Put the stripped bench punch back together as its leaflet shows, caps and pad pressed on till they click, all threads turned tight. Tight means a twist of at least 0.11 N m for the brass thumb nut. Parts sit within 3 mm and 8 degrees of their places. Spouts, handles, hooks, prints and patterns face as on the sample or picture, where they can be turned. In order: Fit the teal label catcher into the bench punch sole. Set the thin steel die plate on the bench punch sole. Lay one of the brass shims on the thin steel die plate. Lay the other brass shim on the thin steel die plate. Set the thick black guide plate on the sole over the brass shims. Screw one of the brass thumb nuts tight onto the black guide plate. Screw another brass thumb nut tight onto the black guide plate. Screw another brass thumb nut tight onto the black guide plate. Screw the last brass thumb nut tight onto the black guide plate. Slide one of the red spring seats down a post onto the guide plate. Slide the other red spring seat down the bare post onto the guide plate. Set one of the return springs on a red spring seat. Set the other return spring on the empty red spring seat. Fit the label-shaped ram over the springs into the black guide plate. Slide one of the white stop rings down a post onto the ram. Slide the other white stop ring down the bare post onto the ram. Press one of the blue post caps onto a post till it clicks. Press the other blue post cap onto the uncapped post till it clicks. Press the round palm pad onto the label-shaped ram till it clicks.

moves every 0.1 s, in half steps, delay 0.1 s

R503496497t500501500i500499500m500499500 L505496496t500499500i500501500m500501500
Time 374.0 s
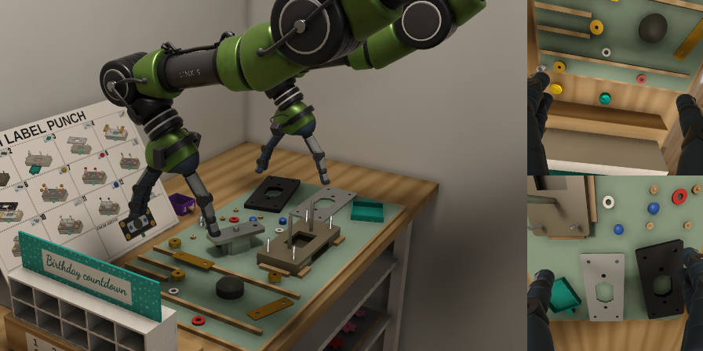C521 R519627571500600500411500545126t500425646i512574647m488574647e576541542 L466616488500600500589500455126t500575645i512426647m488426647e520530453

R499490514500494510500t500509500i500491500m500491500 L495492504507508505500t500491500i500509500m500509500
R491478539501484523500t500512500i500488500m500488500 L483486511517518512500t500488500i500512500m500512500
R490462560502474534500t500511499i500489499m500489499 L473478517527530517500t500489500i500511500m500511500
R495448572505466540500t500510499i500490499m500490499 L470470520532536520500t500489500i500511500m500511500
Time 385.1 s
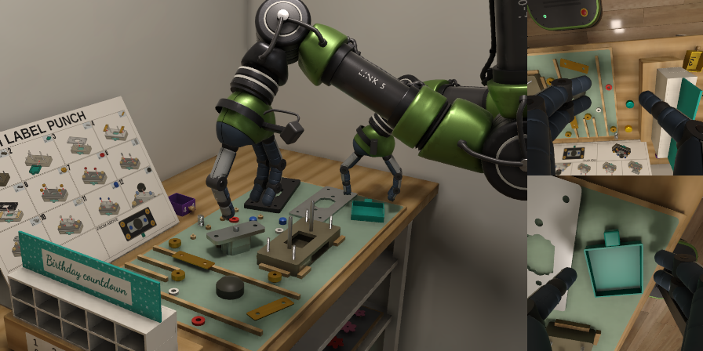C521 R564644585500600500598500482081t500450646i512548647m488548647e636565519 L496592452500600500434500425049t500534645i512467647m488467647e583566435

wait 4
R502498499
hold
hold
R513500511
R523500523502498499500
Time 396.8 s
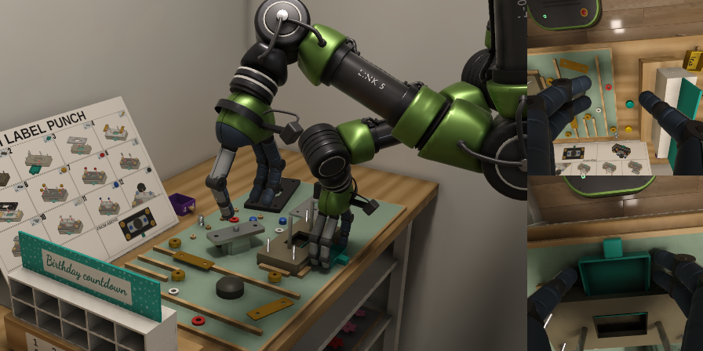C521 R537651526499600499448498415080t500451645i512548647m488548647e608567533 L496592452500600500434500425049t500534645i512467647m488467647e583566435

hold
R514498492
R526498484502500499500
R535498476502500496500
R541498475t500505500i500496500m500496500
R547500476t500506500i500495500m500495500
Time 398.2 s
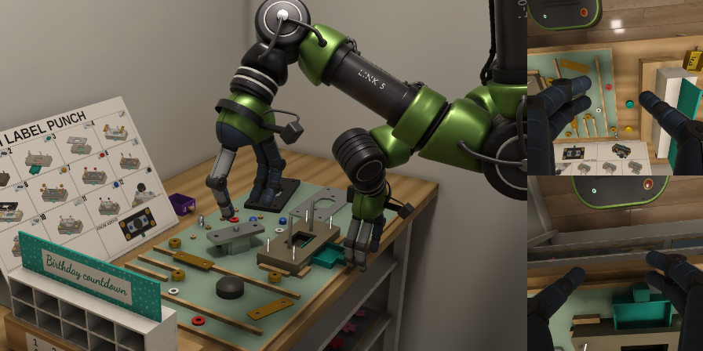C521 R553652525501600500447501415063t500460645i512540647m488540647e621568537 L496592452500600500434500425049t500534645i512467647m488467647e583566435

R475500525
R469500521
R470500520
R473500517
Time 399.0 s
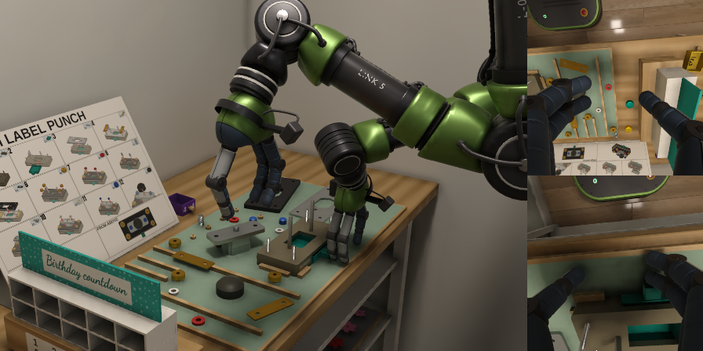C521 R545652533501600500447501415063t500459645i512540647m488540647e615568535 L496592452500600500434500425049t500534645i512467647m488467647e583566435

R510496494
R519492489
R521492488
R516494492
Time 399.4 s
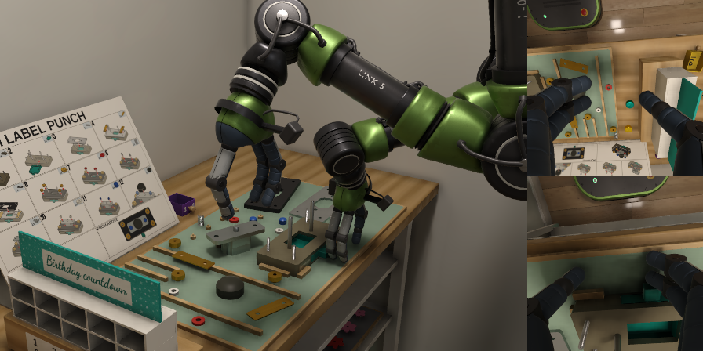C521 R546651532501600501447501415063t500459645i512540647m488540647e616568535 L496592452500600500434500425049t500534645i512467647m488467647e583566435

hold
hold
R502500499
hold
hold
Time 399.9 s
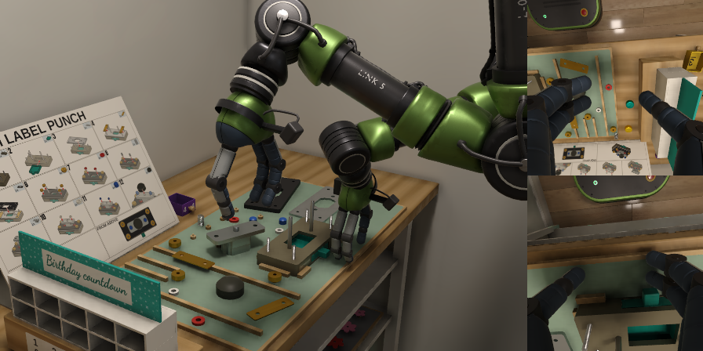C521 R548651531501600501447501415063t500459645i512540647m488540647e617568536 L496592452500600500434500425049t500534645i512467647m488467647e583566435

R511490510500502500500t500508500i500492500m500492500 L507502512500504500500t500508500i500492500m500492500
R519480524500504500500t500512500i500488500m500488500 L513506529500508500500t500511500i500489500m500489500
R534464545500508500500t500512500i500488500m500488500 L520512556500516500500
R545450562498512501500t500511500i500488500m500488500 L527516579500522500500
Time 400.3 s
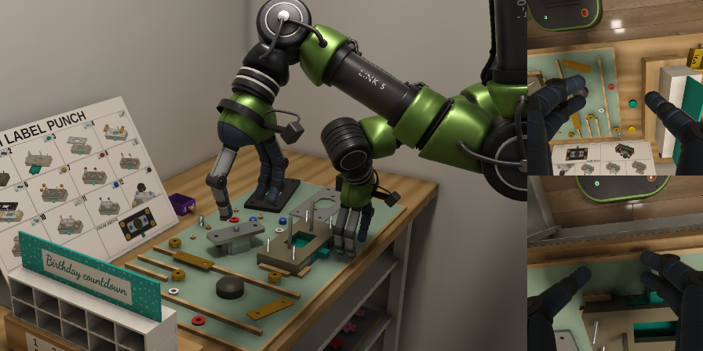C521 R549649534501600501446501416046t500468645i512532647m488532647e619568536 L497593455500600500432500427065t500542646i512460647m488460647e583566434

R562436582500516500500t500502500i500498500m500497500 L535522603500530500500
R570426596500518500500t500513496i500489497m500489497 L542526622500536500500
R576418601502518499500t500504500i500495500m500495500 L544528635503540501500
R578416605502520499500 L546530641503540501500
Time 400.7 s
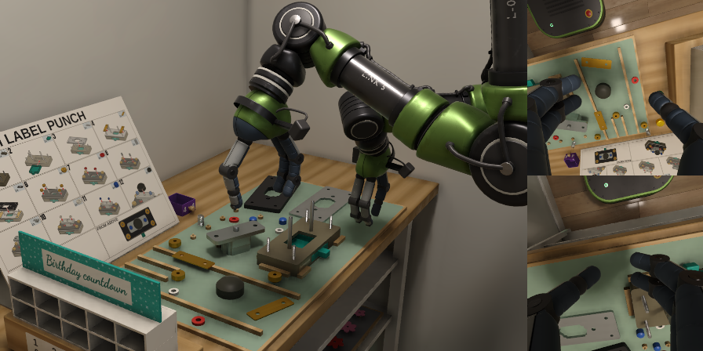C521 R559638547501600499438500421025t500479643i512521645m488521645e631568537 L502597472500600499420500440071t500545645i512457647m488457647e579566429

R578414605503520501500t500503500i500497500m500497500 L546530641502540499500
R577414608503520501500t500517493i500486495m500486495 L546532641502540499500
R576414606503520501500t500503499i500497499m500497499 L546532641502542499500
R576416606502520499500t500494503i500504502m500504502 L547532642502542499500
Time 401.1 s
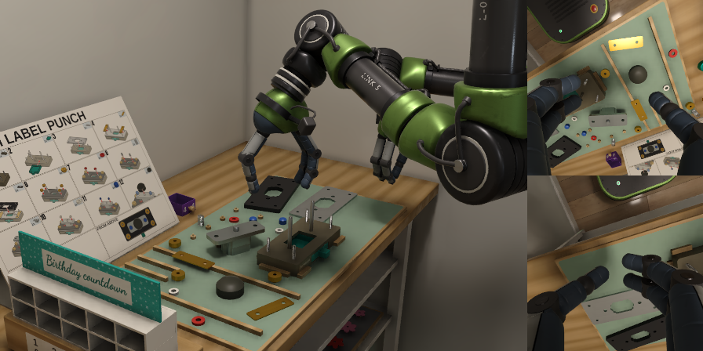C521 R572623565500600499430500429007t500489641i512513644m488513644e642566532 L510602496500600499408500461071t500545645i512457647m488457647e571567431

R579416607502520499500 L547530642502542499500
R579414607502520499500 L547530642502540499500
R577414608502520499500 L544530642502540499500
R577414608503520498500m500501500 L544530642502542499500
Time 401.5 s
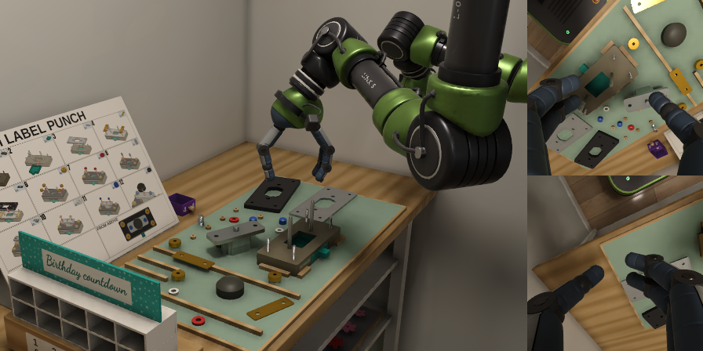C521 R585609583499600499422499438022t500479646i512519647m488519647e641565523 L517608520500600499401500484071t500545645i512457647m488457647e563568442

R577416608503520498500 L544530642502542499500
R575416604503520498500 L544530642502542499500
R569424594502518499500 L544530642502542499500
R559436579502516499500 L544530642503542501500
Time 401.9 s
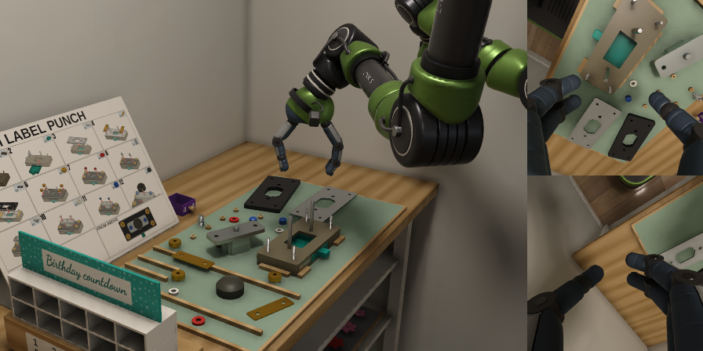C521 R597595601500600500415500447023t500479646i512519647m488519647e630567524 L525613545500600499400500508071t500545645i512457647m488457647e560567458

R542466554 L546530641503540501500
R523494530501506497500 L546530641502540499500
R509508511 L544528637502540499500
L542526634502540499500
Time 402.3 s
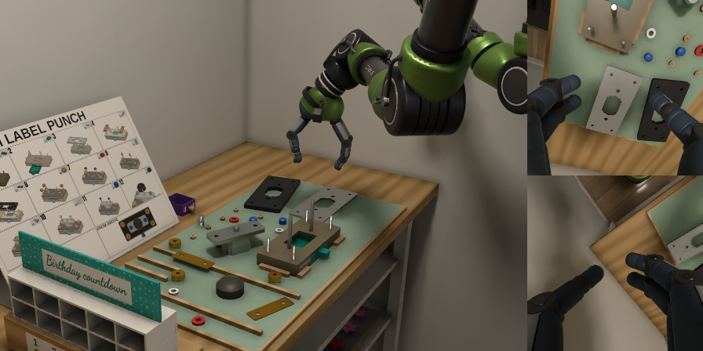C521 R604590611500600500412500453023t500479646i512519647m488519647e624568531 L533619569500600499405500532071t500545645i512457647m488457647e559562476

L535524619504536500500
R501500497 L531522601503530498500
L519524566502520499500
L509526534
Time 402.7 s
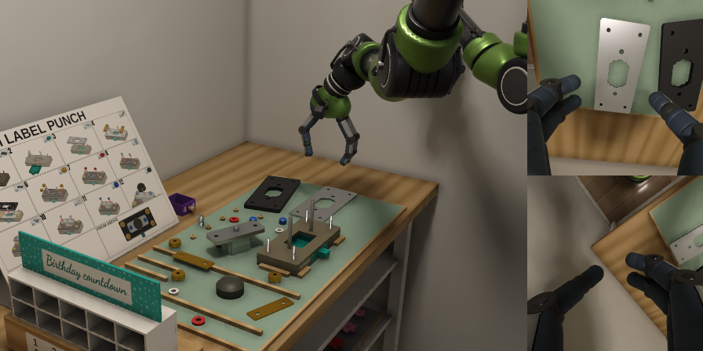C521 R604590611501600500412501453023t500479646i512519647m488520647e624568531 L539623589500600499413500550071t500545645i512457647m488457647e560553494

L502520511
L500510500503502501500
hold
hold
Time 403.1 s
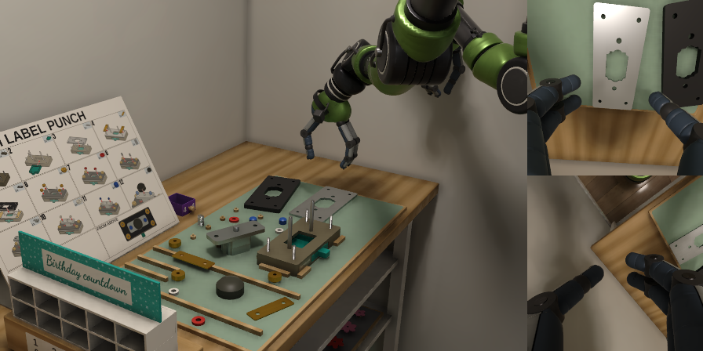C521 R604590611501600500412501453023t500479646i512519647m488520647e624568531 L540626592500600499415500553071t500545645i512457647m488457647e560549499

hold
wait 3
R500498496 L500496496
hold
hold
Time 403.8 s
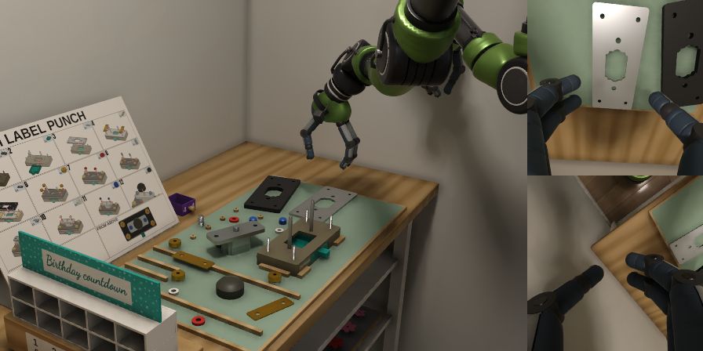C521 R604590611501600500412501453023t500479646i512519647m488520647e624568531 L539626592500600500415500553071t500545645i512457647m488457647e560549499

hold
L502500496
R501508497e500510500 L502508496e499508503
R501524497e500526500 L501524497e499524503
R501542497e500542500 L501544497e499540503
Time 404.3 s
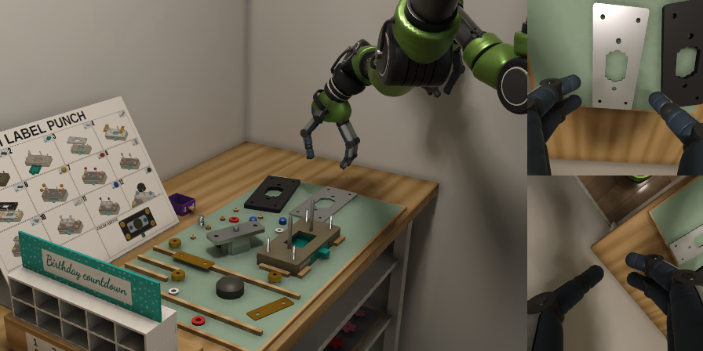C521 R604591611501600500412501453023t500479646i512519647m488520647e624568531 L540627592500600500415500553071t500545645i512457647m488457647e560550499

R501556497e501550497 L501558497e499548505
R501560497e502552496 L501562497e499548505
R501556497e501552497 L501554497e499548503
R501550497e500552500 L501550497e499550503
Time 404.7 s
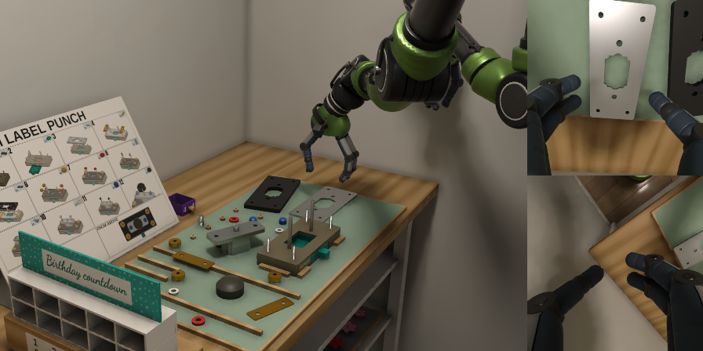C521 R604600611501600500412501453023t500479646i512519647m488520647e624576530 L540636592500600500415500553071t500545645i512457647m488457647e560557499

R501540497e498552504 L501540497e499554498
R501524497e497542507 L501526497e499542498
R501510497
hold
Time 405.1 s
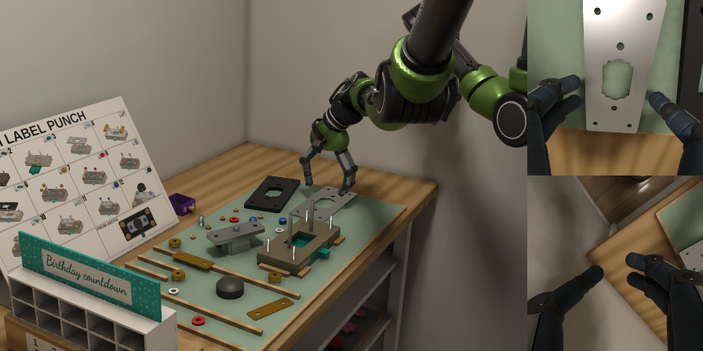C521 R604607611501600500412501453023t500479646i512519647m488520647e624584531 L540643592500600500415500553071t500545645i512457647m488457647e560566499

hold
L499512498
L499522498499498498500
L497534499
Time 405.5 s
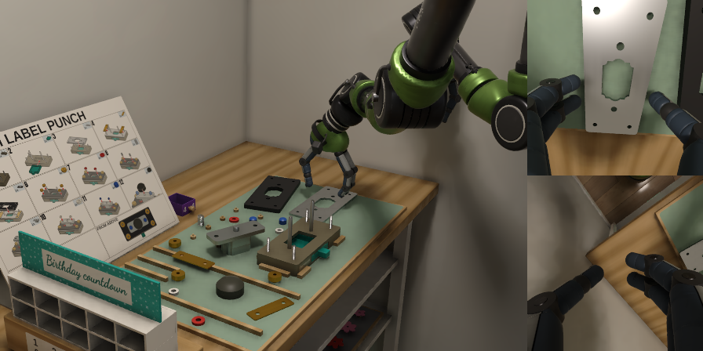C521 R604608611501600500412501453023t500479646i512519647m488520647e624585531 L539644592500600500415500553071t500545645i512457647m488457647e560566499

L499536498
L499534498
L501526497
L501514497
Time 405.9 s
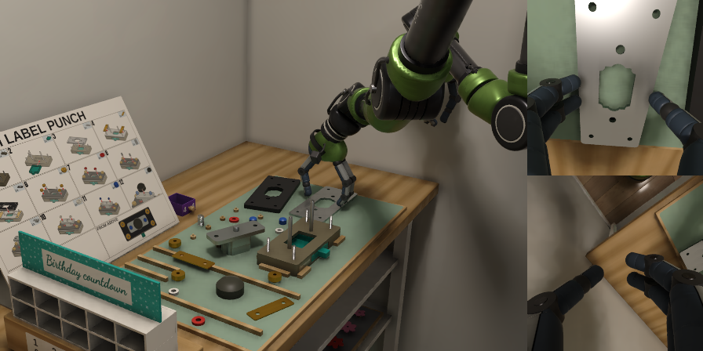C521 R604608611501600500412501453023t500479646i512519647m488520647e624585531 L539649592501600499415501552071t500545645i512457647m488457647e559564502

hold
hold
Lt500496500i500504500m500504500
Lt500495500i500505500m500505500
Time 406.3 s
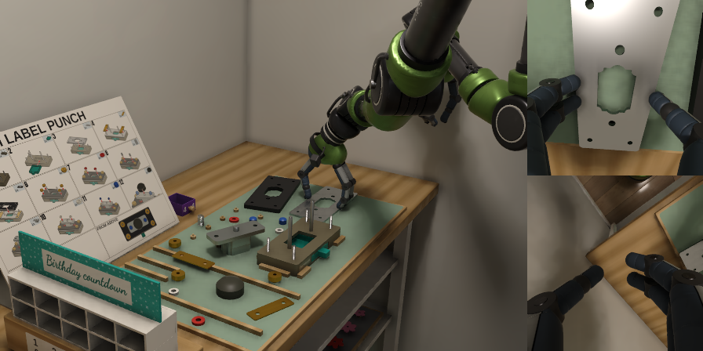C521 R604608611501600500412501453023t500479646i512519647m488520647e624585531 L539651592501600499415501552070t500544645i512457647m488457646e559563504

Lt500495500
Lt500495500i500505500m500505500
Lt500495500i500505500m500505500
Lt500495500i500505500m500505500
Lt500493500
Lt500479496i500516498m500516498
Lt500466490i500526495m500526495
Lt500462488i500530494m500530494
hold
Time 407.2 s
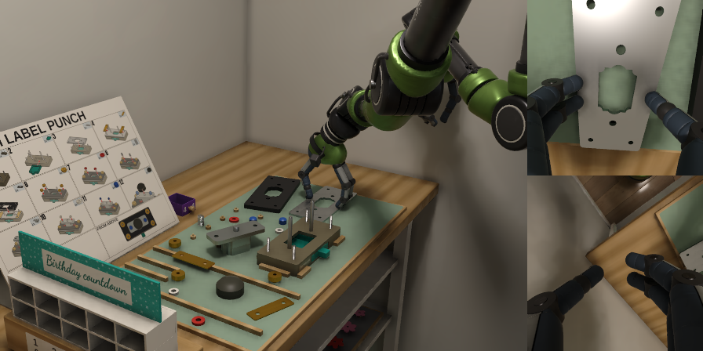C521 R604608611501600500412501453023t500479646i512519647m488520647e624585531 L539651592501600499415501552064t500540645i512459647m488459647e559563504

hold
L500500493
L500492493
L500478493
L500458496
L502430499
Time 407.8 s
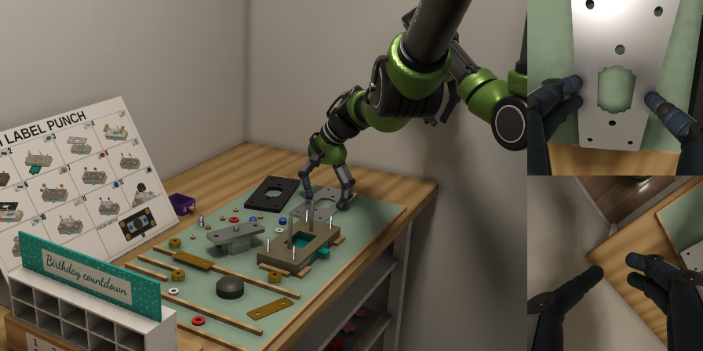C521 R604608611501600500412501453023t500479646i512519647m488520647e624585531 L539651592501600499415501552064t500540645i512458647m488458647e559564502

L501404497
L498392489
L493392474
L482414436
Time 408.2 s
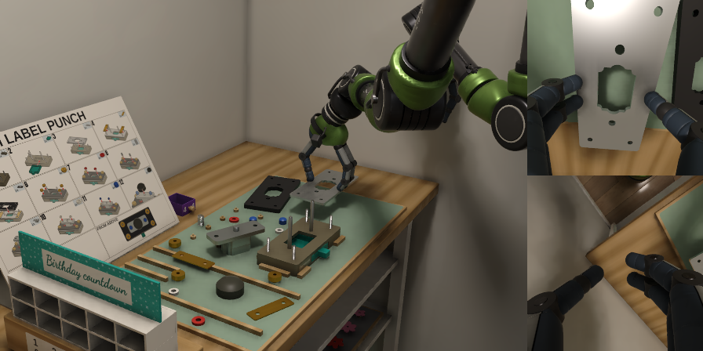C521 R604608611501600500412501453023t500479646i512519647m488520647e624585531 L539638592501600500415501552064t500540645i512458647m488458647e560568497

L471438398
L462460369
L459472356
L458476350
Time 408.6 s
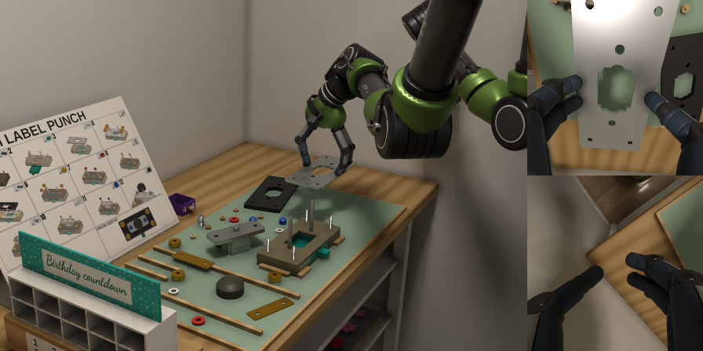C521 R604608611501600500412500453023t500479646i512519647m488520647e624585531 L535626578501600500415501552064t500540645i512458647m488458647e559576483

L458478350500500500500
L457478353
L458482357
L466494378
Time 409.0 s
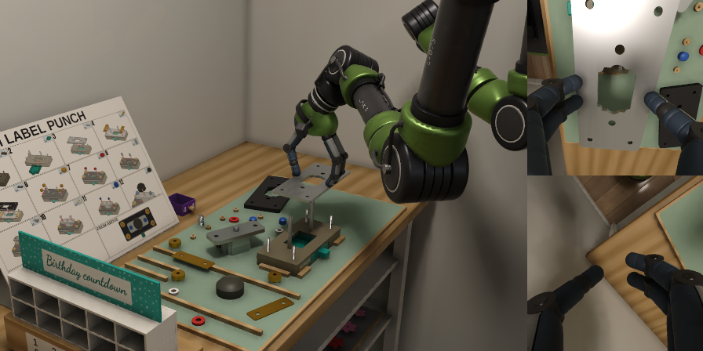C521 R604608611501600500412500453023t500479646i512519647m488520647e624585531 L528622553501600500415500552064t500540645i512458647m488458647e560583461

L474508403
L485522441
L492528472
L498520492
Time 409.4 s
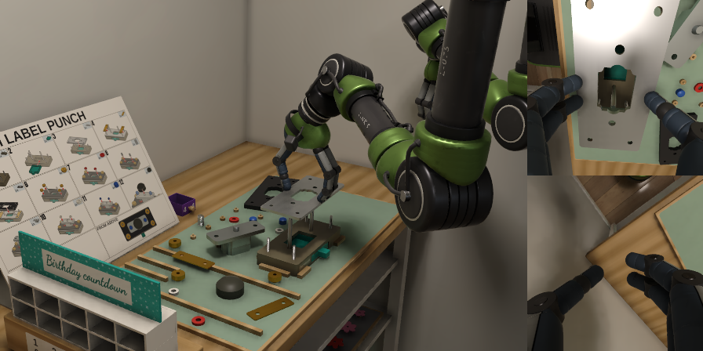C521 R604608611501600500412501453023t500479646i512519647m488520647e624585531 L523623536501600500415501552064t500540645i512458647m488458647e562585446

hold
L502500499
hold
hold
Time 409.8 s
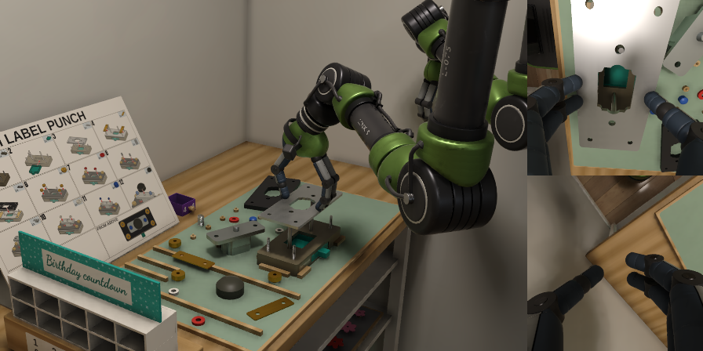C521 R604608611501600500412501453023t500479646i512519647m488520647e624585531 L522626535501600500415501552064t500540645i512458647m488458647e563585444

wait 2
L501500502499500498500
L499504505
L498508504
L500510500
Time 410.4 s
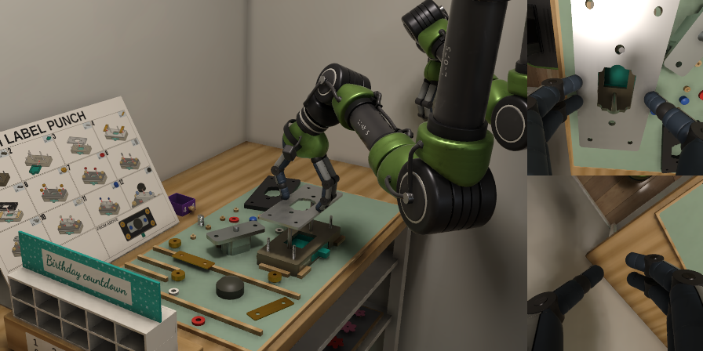C521 R604608611501600500412501453023t500479646i512519647m488520647e624585531 L522627535501600499415502552064t500540645i512458647m488458647e562585445

L501514497
L502514496
hold
L502502499500500500500
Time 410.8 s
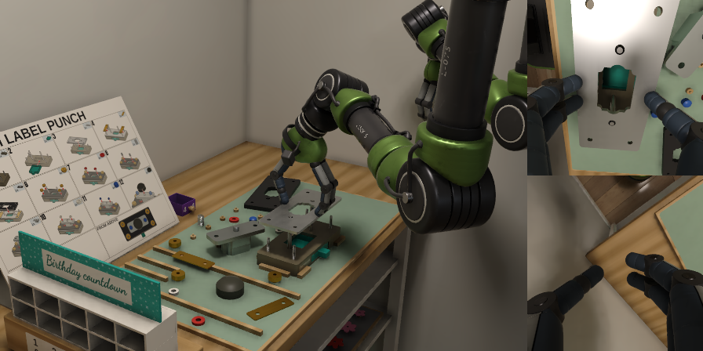C521 R604608611501600500412501453023t500479646i512519647m488520647e624585531 L522630535502600499415502552064t500540645i512458647m488458647e562585445

hold
hold
hold
L501508497
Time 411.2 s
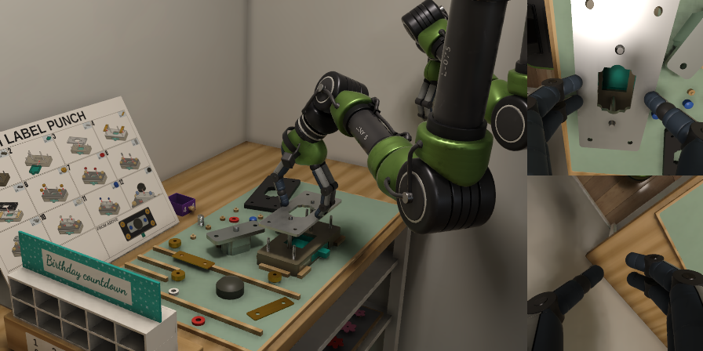C521 R604608611501600500412501453023t500479646i512519647m488520647e624585531 L522630536502600499415502552064t500540645i512458647m488458647e562585445

L501522497
L501532497
L501532497
L502528499
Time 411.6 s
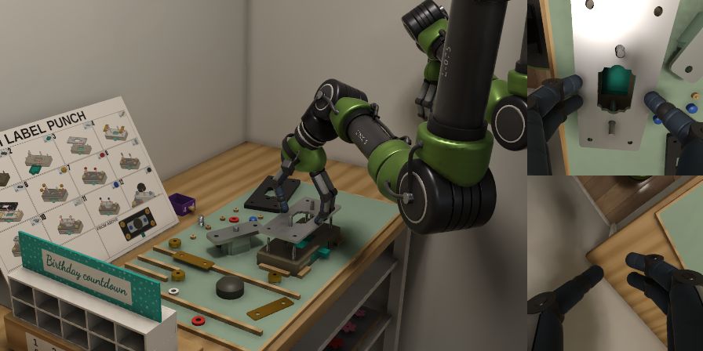C521 R604608611501600500412501453023t500479646i512519647m488520647e624585531 L522635536502600499415502552064t500540645i512458647m488458647e562585445

L502524499
L502528499
L501532497
L501530497
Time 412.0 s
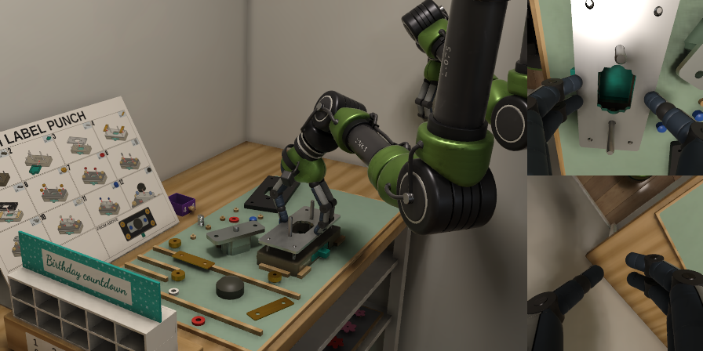C521 R604608611501600500412501453023t500479646i512519647m488520647e624585531 L522639536502600499415502552064t500540645i512458647m488458647e563585445

L501522497
L501512497
hold
hold
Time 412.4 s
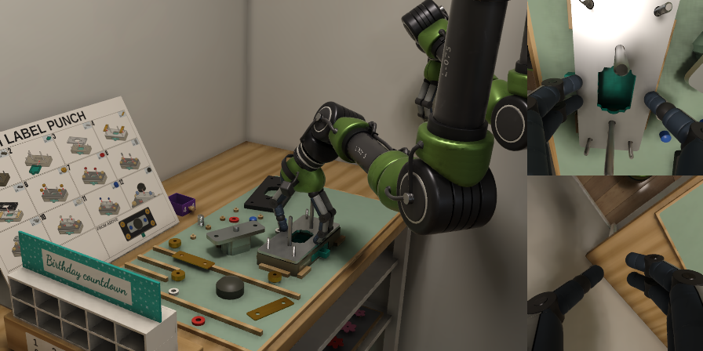C521 R604608611501600500412501453023t500479646i512519647m488520647e624585531 L522644536502600499415502552064t500540645i512458647m488458647e563585445

hold
L502498499t500464488i500530493m500530493
Lt500473493i500523496m500523496
L502498499t500491499i500509499m500509499
Lt500504501i500499500m500499500
Lt500506501i500498500m500498500
Lt500507500i500497499m500497499
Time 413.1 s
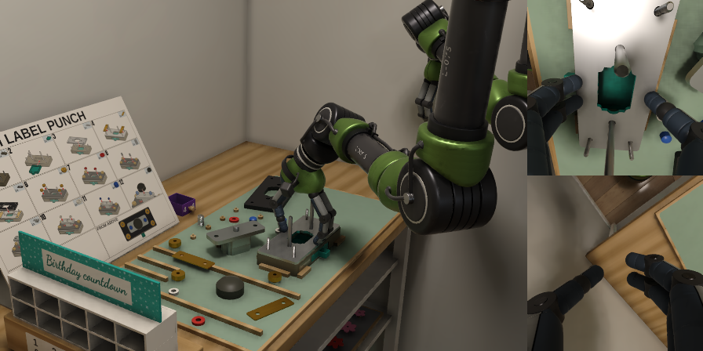C521 R604608611501600500412501453023t500479646i512519647m488520647e624585531 L522645536502600499415502552064t500540645i512458647m488458647e563585445

Li500498500m500498500
Lt500503500i500499500m500499500
Lt500499500
hold
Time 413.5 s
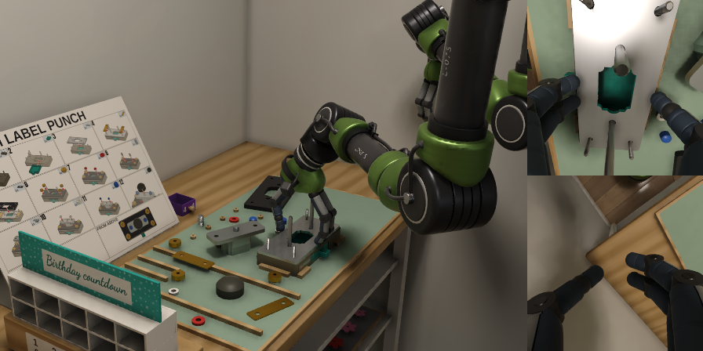C521 R604608611501600500412501453023t500479646i512519647m488520647e623585531 L522645536502600499415502552073t500547645i512456647m488456647e563585445

hold
R501494497 L501494497
R501480497e500482500 L501480497e500482500
R501462497e500464500 L501464497e500464500
R501448497e500450500 L502450499e500450500
R501450497e501448497 L502450499e500448500
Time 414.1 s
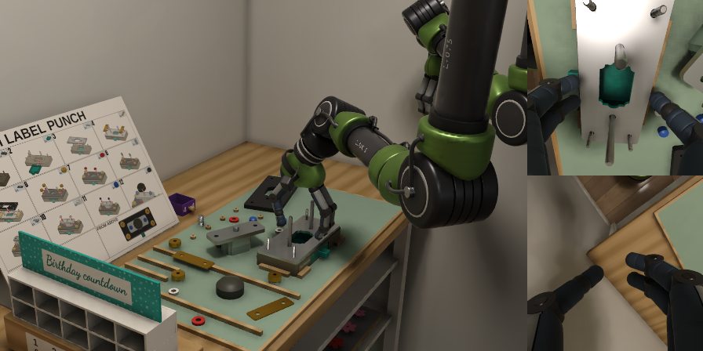C521 R604604611501600500412501453023t500479646i512519647m488520647e623583531 L522641536502600499415502552072t500545645i512456647m488456647e563583445

R501460497e502458499 L502460499e500458500
hold
R502490499 L501492497
hold
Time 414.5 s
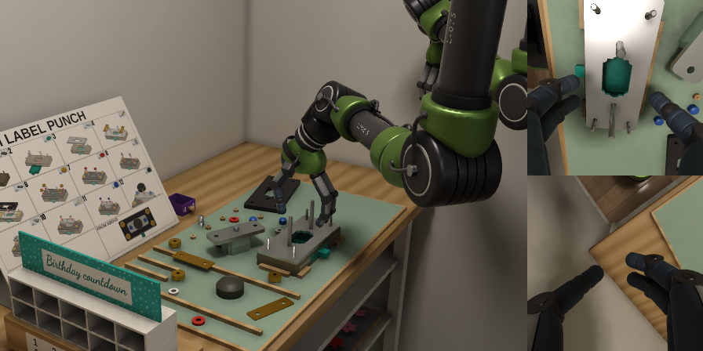C521 R604598611501600500412501453023t500479646i512519647m488520647e624575531 L522635536502600499415502552072t500545645i512456647m488456647e563575445

hold
hold
L501484497
L498468497
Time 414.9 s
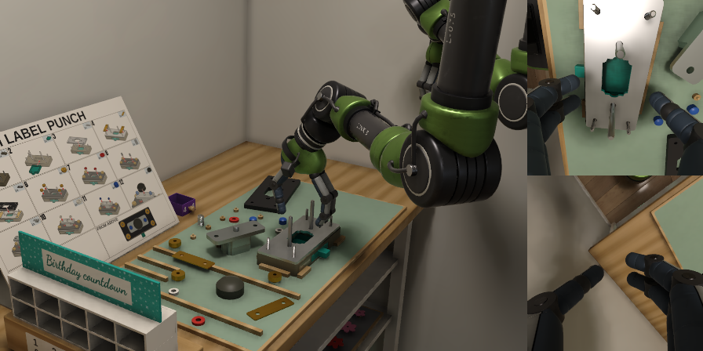C521 R604598611501600500412501453023t500479646i512519647m488520647e623575531 L522635536502600499415502552072t500545645i512456647m488456647e563575445

L484452493
L462448488
L426462479500502500500
L393484471
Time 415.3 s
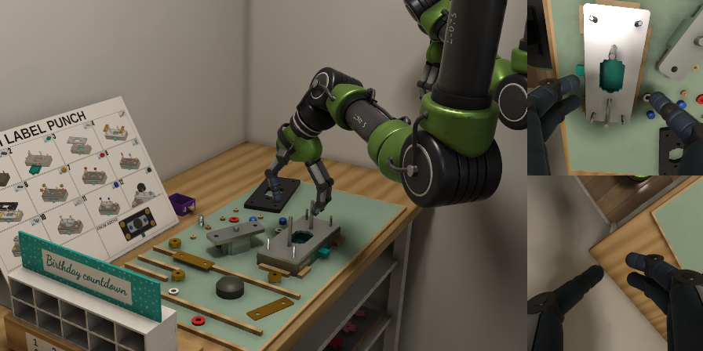C521 R604598611501600500412501453023t500479646i512519647m488520647e623575531 L518628534502600499415502552072t500545645i512456647m488456647e562575445

L370500464501502502500
L363508459
L361508460500502504500
L364508461
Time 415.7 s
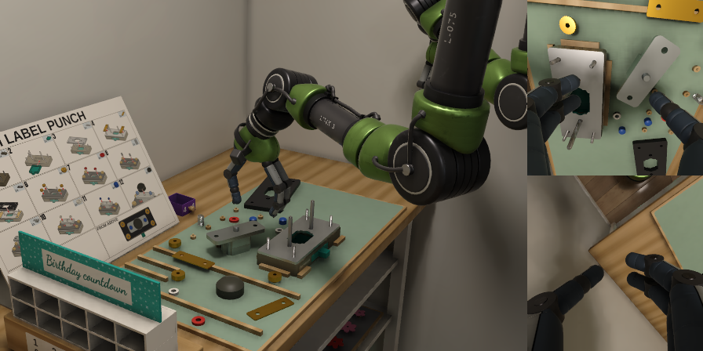C521 R604598611501600500412501453023t500479646i512519647m488520647e623575531 L497627529502600499416502553072t500545645i512456647m488456647e560575448

L370516464
L383526466
L419548474501502502500
L456564485
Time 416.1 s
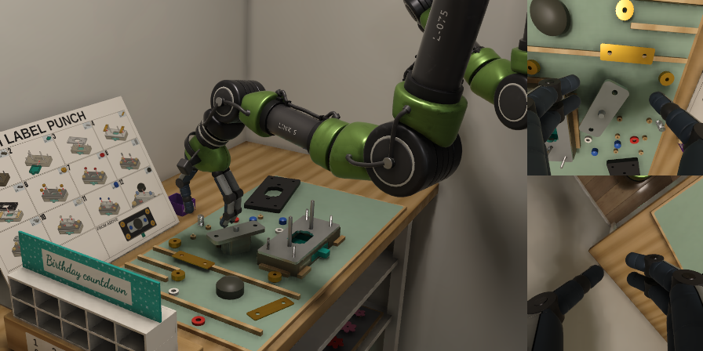C521 R604598611501600500412501453023t500479646i512519647m488520647e623575531 L475631523501600499416501554072t500545645i512456647m488456647e552574453

L484564493
L496550498
L502530499
hold
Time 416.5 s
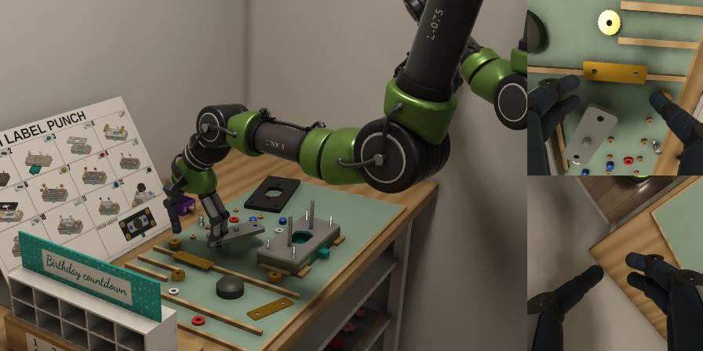C521 R604598611501600500412501453023t500479646i512519647m488520647e623575531 L471641522500600500416501555072t500545645i512456647m488456647e549574455

hold
hold
hold
L501510495500498500500
L501522495
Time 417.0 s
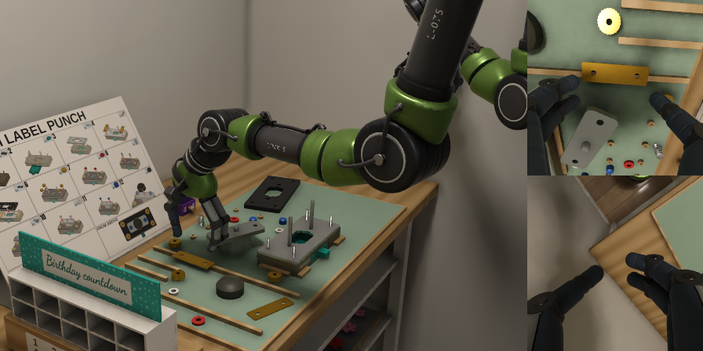C521 R604598611501600500412501453023t500479646i512519647m488520647e623575531 L471642522500600500416500555072t500545645i512456647m488456647e549573455

L501534495
L500536496501498502500
L501532497
L501524497
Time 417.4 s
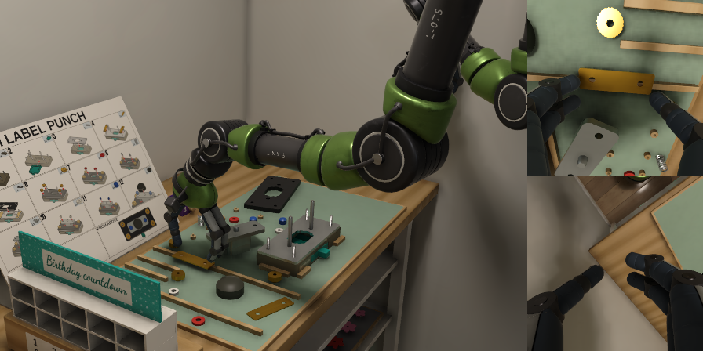C521 R604598611501600500412501453023t500479646i512519647m488520647e623575531 L471648522500600500416500554072t500545645i512456647m488456647e549573456

L502514499
hold
hold
R501500497 Lt500496500i500504500m500504500
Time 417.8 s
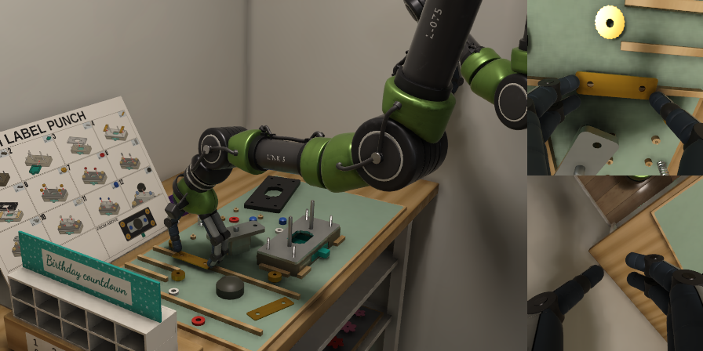C521 R604597611501600500412501453023t500479646i512519647m488520647e623575531 L471650522500600500415500553072t500545645i512456646m488456647e548573456

Lt500495500i500505500m500505500
L502502499502500499500t500495500m500505500
Lt500495500m500505500
Lt500495500m500505500
